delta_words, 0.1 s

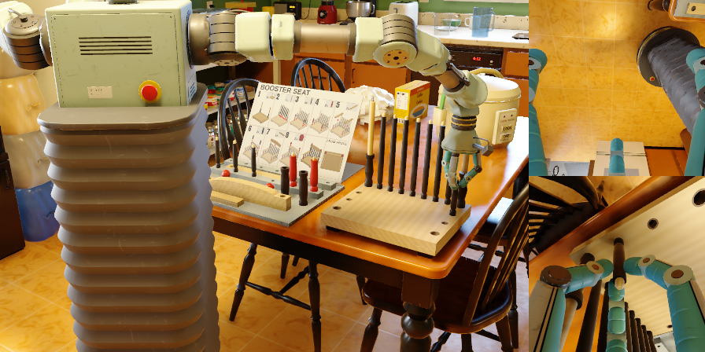R 489 567 1381, 0 100 0, -99 0 10, 14, tips 0 -13 145, 14 9 145, -13 7 146. L -549 248 1763, 0 100 0, 100 0 -2, 142, tips 0 82 147, 71 -41 147, -71 -41 147. Base. Camera 712, -1 36 93, 100 2 0

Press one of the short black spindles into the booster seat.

R left 4 up 31 away 2 tipaway 0 open 4t500498500i502501500m498501500 L left 1 tipaway 0 B500500500
